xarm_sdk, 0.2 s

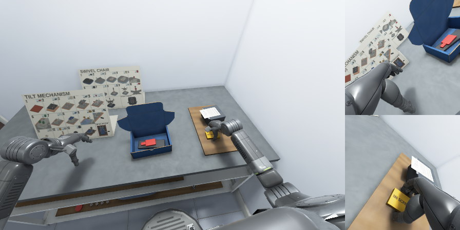R 478 -374 787, 0 0 -100, 99 -14 0, 65, tips 15 6 124, 21 87 125, 4 87 126, -12 88 122, -27 89 109. L 453 299 913, 0 0 -100, -97 26 0, 96, tips 15 10 124, 21 -102 125, 4 -104 125, -12 -105 122, -27 -100 105. Base. Head -14 45. Camera 74 -20 1442, 68 -17 -71, -24 -97 0
right.set_servo_cartesian([478.3, -374.1, 787.3, 179.9, 0.1, 82.2])
right.set_gripper_position(580)
right.move_thumb(14.7, 6.5, 124.4)
right.move_index(20.8, 86.7, 125.3)
right.move_middle(3.8, 87.3, 125.6)
right.move_ring(-12.4, 87.5, 121.7)
right.move_little(-27.1, 89.2, 109.2)
left.set_servo_cartesian([453.0, 298.8, 913.4, 179.8, 0.1, -105.1])
left.set_gripper_position(850)
left.move_thumb(15.1, 10.3, 123.5)
left.move_index(21.0, -102.3, 125.4)
left.move_middle(4.3, -104.0, 125.2)
left.move_ring(-12.4, -104.6, 122.0)
left.move_little(-26.9, -99.9, 104.6)
base.move(0.0, 0.0, 0.0)
head.move(-14.0, 44.9)

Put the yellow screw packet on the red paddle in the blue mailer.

right.set_servo_cartesian([478.4, -374.1, 787.6, 179.8, 0.0, 82.1])
right.set_gripper_position(493)
right.move_thumb(14.7, 11.5, 124.4)
right.move_index(20.8, 81.7, 125.3)
right.move_middle(3.8, 82.3, 125.6)
right.move_ring(-12.4, 82.5, 121.7)
right.move_little(-27.1, 86.1, 109.2)
left.move_thumb(15.0, 10.7, 123.2)
left.move_index(21.0, -104.2, 125.4)
left.move_ring(-12.3, -103.9, 121.9)
left.move_little(-27.8, -102.6, 103.2)
base.move(0.0, -0.2, 0.0)
